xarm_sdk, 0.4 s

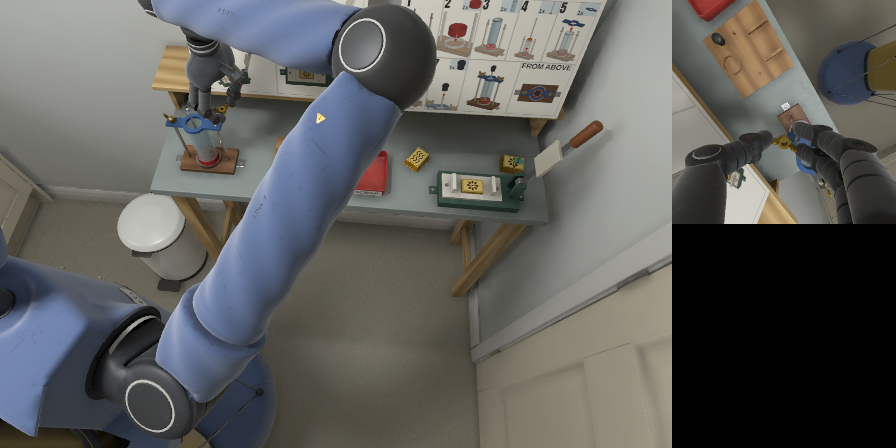R 622 50 1045, 0 2 -100, -97 25 0, 27, tips 0 -26 176, 15 22 177, -15 26 178. Base. Camera 109 -490 1856, 40 19 -90, 44 -90 1
arm.set_servo_cartesian([621.5, 50.3, 1045.2, 179.8, 1.1, -104.5])
arm.set_gripper_position(152)
arm.move_thumb(0.0, -25.8, 176.1)
arm.move_index(15.2, 22.0, 177.1)
arm.move_middle(-15.2, 25.8, 178.2)
base.move(0.0, 0.0, 0.0)

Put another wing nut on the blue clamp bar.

arm.set_servo_cartesian([609.3, 78.1, 1039.5, 179.8, 1.1, -99.0])
arm.set_gripper_position(69)
arm.move_thumb(0.0, -21.9, 175.1)
arm.move_index(15.2, 21.9, 177.1)
arm.move_middle(-15.2, 20.6, 176.7)
